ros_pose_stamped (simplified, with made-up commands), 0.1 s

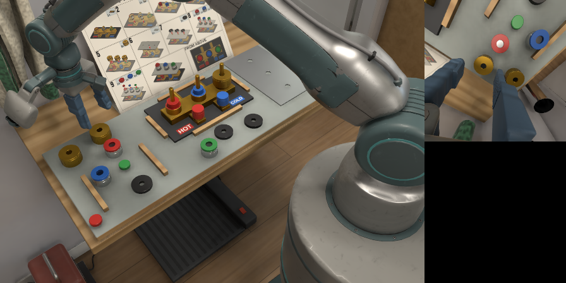R 611 330 104, 0 0 -100, -40 92 0, 59. Camera -152 469 773, 57 -38 -73, -58 -81 -4
pose: {position: {x: 0.6114, y: 0.3298, z: 0.1045}, orientation: {x: 0.202, y: -0.979, z: 0.001, w: 0.001}}
gripper: {position: 0.0587}

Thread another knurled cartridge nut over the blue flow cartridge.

pose: {position: {x: 0.6132, y: 0.3329, z: 0.0767}, orientation: {x: 0.214, y: -0.977, z: -0.002, w: 0.000}}
